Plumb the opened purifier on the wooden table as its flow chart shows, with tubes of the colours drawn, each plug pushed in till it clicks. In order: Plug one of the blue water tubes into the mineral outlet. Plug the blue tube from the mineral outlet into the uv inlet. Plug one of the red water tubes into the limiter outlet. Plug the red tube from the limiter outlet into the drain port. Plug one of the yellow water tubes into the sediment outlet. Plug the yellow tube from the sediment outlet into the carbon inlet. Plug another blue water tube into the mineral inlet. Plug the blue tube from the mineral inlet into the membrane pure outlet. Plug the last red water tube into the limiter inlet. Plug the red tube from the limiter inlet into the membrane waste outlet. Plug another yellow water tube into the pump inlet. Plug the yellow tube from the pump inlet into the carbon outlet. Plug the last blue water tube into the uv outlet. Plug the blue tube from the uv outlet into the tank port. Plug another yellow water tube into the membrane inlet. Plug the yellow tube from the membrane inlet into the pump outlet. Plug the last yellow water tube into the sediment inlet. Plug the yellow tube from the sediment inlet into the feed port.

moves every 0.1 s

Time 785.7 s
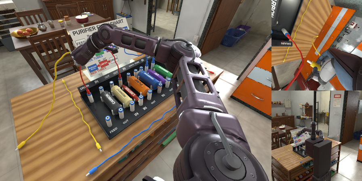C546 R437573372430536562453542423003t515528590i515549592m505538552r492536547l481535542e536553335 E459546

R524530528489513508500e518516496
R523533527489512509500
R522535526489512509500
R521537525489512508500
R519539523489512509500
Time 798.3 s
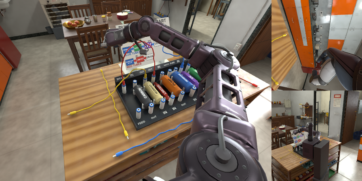C546 R470565381458565563411483458016t514519590i514560592m505537562r492534555l483533550e560555328 E459546

hold
hold
R498499499499501500500
R494499498496503500500t500501500i500499500
R489498498493505500500
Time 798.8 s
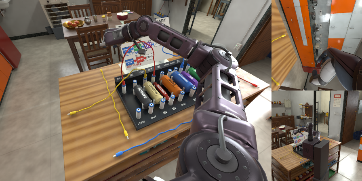C546 R468565381459568561410481461015t514520590i514559592m505537562r492534555l483533550e559554328 E459546

R486498498490508500500
R483498497488510500500
R480498497486511501500
R479498496485512501500
R479498495485513501500
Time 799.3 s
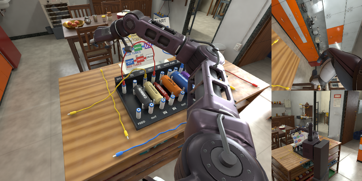C546 R459564380469581550405474485015t514520590i514559592m505537562r492534555l483533550e551553332 E459546

R480498494486513501500
R480498493486513502500
R480498493486513502500
R479499493486513502500
R479499492486513502500
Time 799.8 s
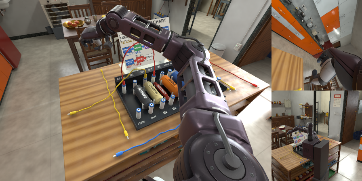C546 R449564376477591534406471514015t514520590i514559592m505537562r492534555l483533550e541551334 E459546

R479499490486513502500
R480499490487514503500
R480500490487514503500
R481501489487514503500
R481503489488514502500e482494501
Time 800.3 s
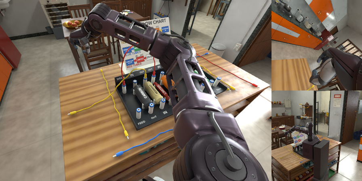C546 R439565371479596516414474544015t514520590i514559592m505537562r492534555l483533550e530550336 E459546

R481506488488514503500
R480510487487514503500
R481514486488514503500
R481518487488515503500
R481522486488515503500
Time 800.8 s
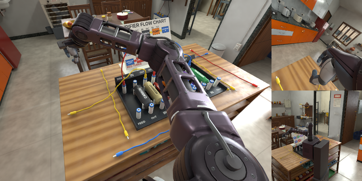C546 R429573365476597500431483570015t514520590i514559592m505537562r492534555l483533550e521550336 E459546

R482526486489515503500
R482531485489515504500
R483535485489515504500
R484541486489515503500
R485546486491514503500e488523495
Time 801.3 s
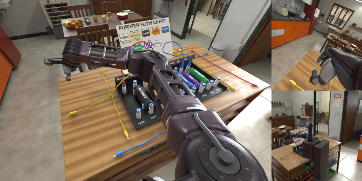C546 R420591358469594488453496588015t514520590i514559592m505537562r492534555l483533550e513559334 E459546

R487549488493511503500e489523495
R490553490494509503500
R494554493496506502500
R497554495498503501500
R499551497
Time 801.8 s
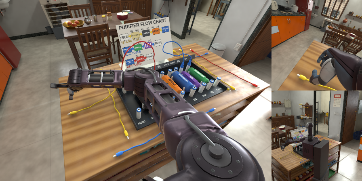C546 R416619354464592484463502593015t514520590i514559592m505537562r492534555l483533550e508573331 E459546

R500547498500501500500
R500539499e496517492
R500533499e495513493
R500527499e496511494
R500523499
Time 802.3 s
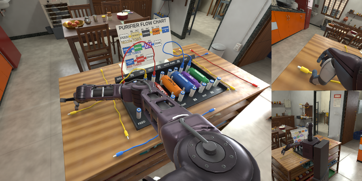C546 R416638354464592484464502593015t514520590i514559592m505537562r492534555l483533550e506582327 E459546

R500516499
R500510498
hold
R500500499
hold
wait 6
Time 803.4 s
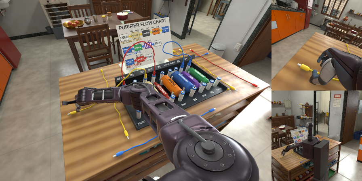C546 R416641354464592484464502593015t514520590i514559592m505537562r492534555l483533550e505585325 E459546

R496504497499499502500
R492510495499499504500
R488516494498499506500
R485518493498499507500
R487517494498499505500
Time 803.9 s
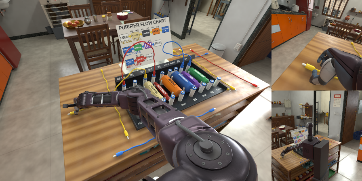C546 R411647353457588481462502593015t514520590i514559592m505537562r492534555l483533550e502589322 E459546

R491515495
R495511496500500501500
R497507497
hold
hold
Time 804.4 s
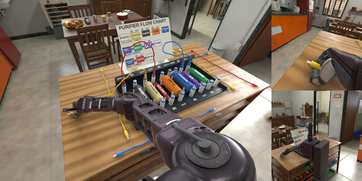C546 R408652352455587480462502592015t514520590i514559592m505536561r492534555l483533550e498592319 E459546

hold
Rt501504500i501495500
hold
Ri501495500
Rt500502500i500495500
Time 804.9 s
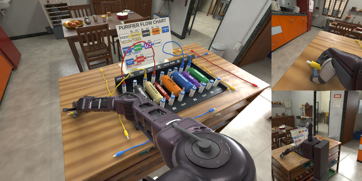C546 R408652352455587480462502592009t514524590i515554592m505536561r492534555l483533550e498592319 E459546

Rt500502500i500495500
Rt500498500i501495500
Rt500498500i500499500
Rt500505498i501494497m499500500r500500499l500500499
Rt501515494i502487492m500500498r500500498l500500498
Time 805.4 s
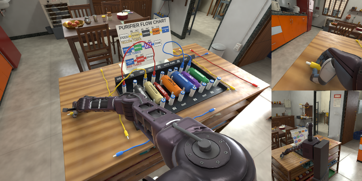C546 R408652351455587480462502592006t514524590i515550592m505536561r492534555l483533550e498592319 E459546

Rt502521489i504482487m500500497r500500497
Rt503520489i504482488l500500498
Ri502483488m500500497r500500498l500500498
R500498499r500500498
R500495499t503520489i504482488m500500497r500500498l501500498
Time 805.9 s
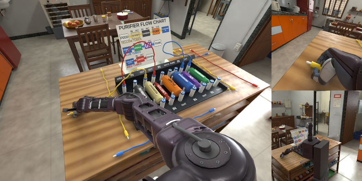C546 R408652351455587480462502592002t514527590i516548591m505537557r492534552l482533547e498592319 E459546

R501489499r500500498
R503482500
R504480501m500500498r500500498l500500498
R504481501
R503486499e506491507
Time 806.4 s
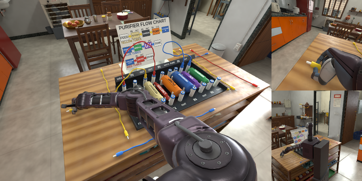C546 R410645352455587480462501593002t514528590i516548591m505537554r492534549l483533544e502589322 E459546

Rm500501499r499501499l500501499
hold
hold
hold
R501496499501498500500r500501499l500501499
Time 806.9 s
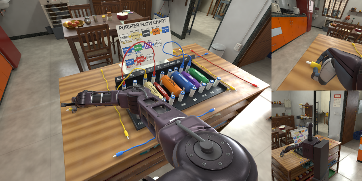C546 R410643352455587480462502592002t514528590i516548591m505537553r491534548l482534543e503588323 E459546

R503491500503496499500
R505485502506494498500
R507480503508492497500
R508476503510489497500
R510474503512487496500
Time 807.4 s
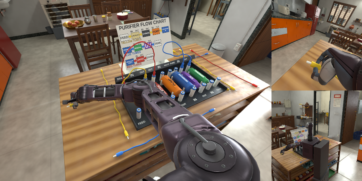C546 R414634354461591486449491585002t514528590i516548591m505537553r492535547l482535543e507583327 E459546

R511474502512487495500
R512475501512487495500
R515478499513487496500
R517480497513487496500
R519482496513488496500e522483508
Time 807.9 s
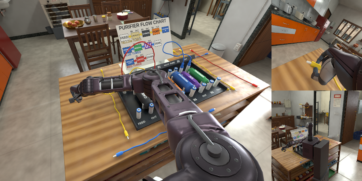C546 R421623355471596500429478567002t514528590i516548591m505537553r492535547l482535543e516575332 E459546

R521484495513488496500
R522486494513488496500
R522487492513488495500
R523489491513488495500
R524490492513488496500
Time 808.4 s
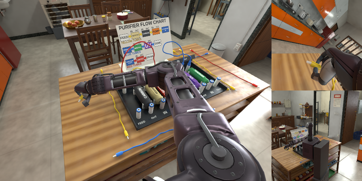C546 R433616352476595518415470544002t514528590i516548591m505537553r492535547l482535543e529568334 E459546

R525492491513488496500
R524492490514489496500
R524492490514489495500
R524493490514489495500
R524493491514489496500
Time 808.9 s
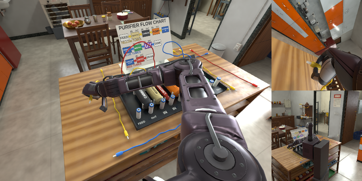C546 R446612349477590537407469518002t514528590i516548591m505537553r492535547l482535543e542564333 E459546

R525494490514489496500
R526493490515490496500
R526493490514490496500
R525494490512491496500
R523494491510493497500
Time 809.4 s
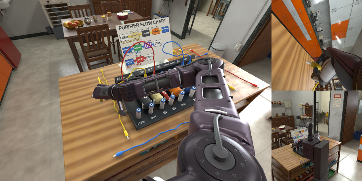C546 R460608344475581554404474494002t514528590i516548591m505537553r492535547l482535543e556561329 E459546

R518495493507496498500
R512497495504498499500
R505499497502499499500
hold
hold
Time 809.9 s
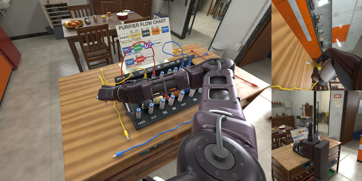C546 R464607343475578557403476490002t514528590i516548591m505537553r492535547l482535543e562560327 E459546

hold
hold
hold
hold
R499500500
hold
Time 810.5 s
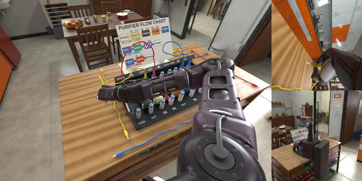C546 R464607343475578557403476490002t514528590i516548591m505537553r492535547l482535543e562560327 E459546

hold
hold
hold
hold
hold
B500499500
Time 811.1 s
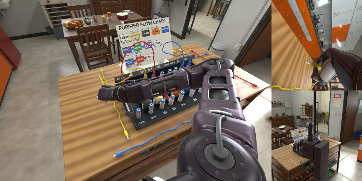C546 R464607343475578557403476490002t514528590i516548591m505537553r492535547l482535543e562560327 E459546

B498494500
B496486500
B494477500
B492468499
B490461499
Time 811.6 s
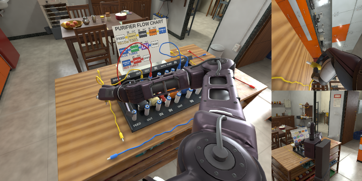C546 R464607344475578557403476490002t513528590i516548591m505537553r492535547l482535543e563560327 E459546

B488455499
B486449499
B485445499
B485442499
B485441499
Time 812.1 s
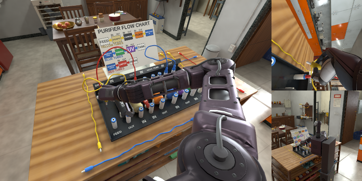C546 R464607344475578557403476490002t513528590i516548591m505537553r492535547l482535543e562560327 E459546

B484440499
B484442499
B485444499
R499499498 B486447499
B487451499
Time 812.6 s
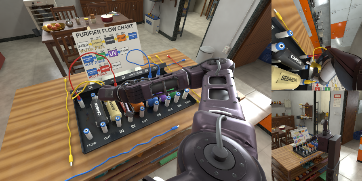C546 R464607343475578557403476490002t513528590i516548591m505537553r492535547l482535543e561560327 E459546

B489458499
B491466499
B493473499
B495481500
B497490500
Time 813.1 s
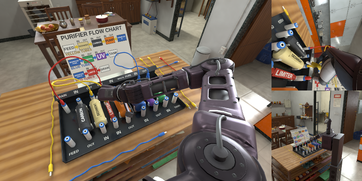C546 R464607343475578557403476490002t513528590i516548591m505537553r492535547l482535543e561560327 E459546

hold
hold
hold
hold
hold
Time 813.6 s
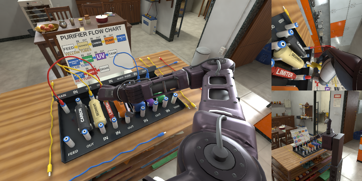C546 R464607343475578557403476490002t513528590i516548591m505537553r492535547l482535543e562560327 E459546

hold
hold
hold
R494500499501499500500
R487501499503498500500
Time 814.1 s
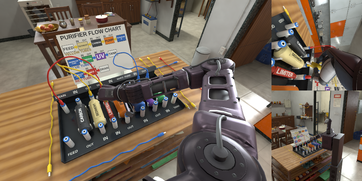C546 R463607343474578558403476489002t513528590i516548591m505537553r492535547l482535543e561560327 E459546

R476503500506496499500
R465504500509494499500t505519489r500501500
R455505500511493499500
R450506501513492499500
R449507504513492498500
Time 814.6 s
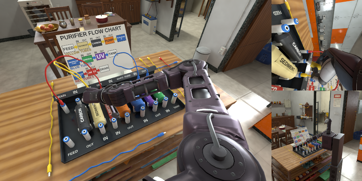C546 R445610344469568566405481475002t514528590i516548591m505537553r492536547l482535543e544565333 E459546

R450509507512493499500
R453511513510495499500e457507503
R459514520507496500500
R466515527504497500500
R474517531502499500500
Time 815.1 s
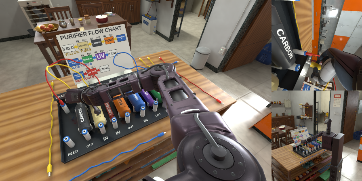C546 R422616354464558573407487464002t514528590i516548591m505537553r492536547l482535543e522570334 E459546

R483515528
R489512523
R494507515
R497504508
Rt503520488i504481487
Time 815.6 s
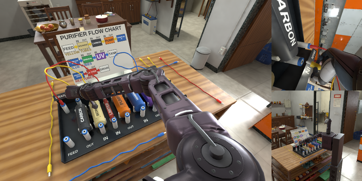C546 R416622364464558573407487464002t515527590i516548591m505537553r492536547l482535543e514573332 E459546

hold
hold
hold
hold
hold
